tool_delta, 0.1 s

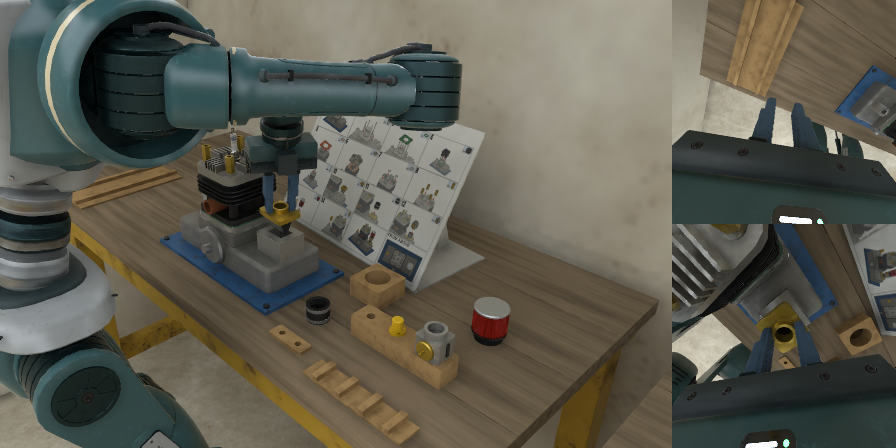R -96 462 959, -7 100 7, 95 4 31, 28. L -483 357 1319, 1 100 0, 83 -1 -55, 22. Base. Camera 619, 0 46 89, 100 0 0

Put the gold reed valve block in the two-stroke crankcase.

R499500503500500500472 L500500500
